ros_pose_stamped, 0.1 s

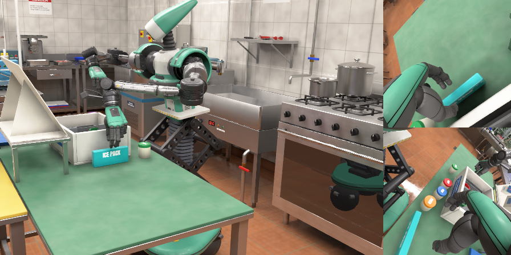R 340 -170 203, -1 1 -100, -2 100 1, 73, tips 15 2 124, 24 91 125, 6 91 126, -10 40 66, -22 39 60. L 495 318 96, -2 -22 -97, -6 -97 23, 40, tips 15 -19 124, 24 -74 125, 7 -74 125, -10 -40 66, -21 -39 59. Base. Camera 1091 1772 548, -54 -81 -24, -83 55 3
right_pose: {position: {x: 0.3400, y: -0.1699, z: 0.2031}, orientation: {x: 0.012, y: -1.000, z: -0.003, w: 0.004}}
right_gripper: {position: 0.0733}
right_thumb: {thumb_x: 0.0151, thumb_y: 0.0024, thumb_z: 0.1243}
right_index: {index_x: 0.0242, index_y: 0.0907, index_z: 0.1254}
right_middle: {middle_x: 0.0063, middle_y: 0.0907, middle_z: 0.1256}
right_ring: {ring_x: -0.0097, ring_y: 0.0402, ring_z: 0.0658}
right_little: {little_x: -0.0216, little_y: 0.0386, little_z: 0.0600}
left_pose: {position: {x: 0.4948, y: 0.3178, z: 0.0959}, orientation: {x: 0.993, y: -0.031, z: -0.006, w: 0.113}}
left_gripper: {position: 0.0399}
left_thumb: {thumb_x: 0.0151, thumb_y: -0.0194, thumb_z: 0.1244}
left_index: {index_x: 0.0241, index_y: -0.0742, index_z: 0.1252}
left_middle: {middle_x: 0.0065, middle_y: -0.0743, middle_z: 0.1250}
left_ring: {ring_x: -0.0096, ring_y: -0.0403, ring_z: 0.0660}
left_little: {little_x: -0.0215, little_y: -0.0389, little_z: 0.0594}
base: {forward: 0.0000, left: 0.0000, turn_left: 0.000}

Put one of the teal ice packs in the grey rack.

right_pose: {position: {x: 0.3399, y: -0.1698, z: 0.2034}, orientation: {x: 0.012, y: -1.000, z: -0.003, w: 0.004}}
right_gripper: {position: 0.0734}
right_thumb: {thumb_x: 0.0151, thumb_y: 0.0025, thumb_z: 0.1244}
right_index: {index_x: 0.0242, index_y: 0.0909, index_z: 0.1253}
right_middle: {middle_x: 0.0062, middle_y: 0.0909, middle_z: 0.1256}
right_ring: {ring_x: -0.0097, ring_y: 0.0404, ring_z: 0.0650}
right_little: {little_x: -0.0214, little_y: 0.0386, little_z: 0.0600}
left_pose: {position: {x: 0.4952, y: 0.3145, z: 0.0926}, orientation: {x: 0.993, y: 0.017, z: 0.001, w: 0.118}}
left_gripper: {position: 0.0401}
left_thumb: {thumb_x: 0.0150, thumb_y: -0.0193, thumb_z: 0.1243}
left_index: {index_x: 0.0241, index_y: -0.0741, index_z: 0.1252}
left_middle: {middle_x: 0.0066, middle_y: -0.0745, middle_z: 0.1248}
left_ring: {ring_x: -0.0097, ring_y: -0.0405, ring_z: 0.0654}
left_little: {little_x: -0.0213, little_y: -0.0390, little_z: 0.0595}
